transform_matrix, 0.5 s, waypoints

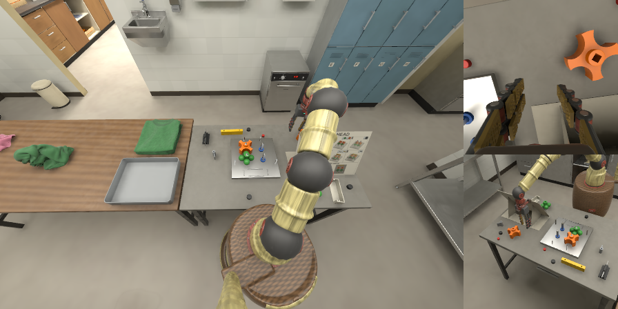R 566 -520 950, 0 2 -100, -46 -89 -1, 52. Base. Camera 44 158 1741, 51 -20 -84, -37 -93 0
matrix: 0.887 -0.463 -0.003 0.566 -0.463 -0.886 0.017 -0.520 -0.011 -0.014 -1.000 0.950; gripper: 0.052
base: 0.000 0.000 0.000

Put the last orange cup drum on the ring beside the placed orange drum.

matrix: 0.886 -0.464 0.001 0.554 -0.464 -0.886 0.008 -0.633 -0.003 -0.008 -1.000 0.928; gripper: 0.051
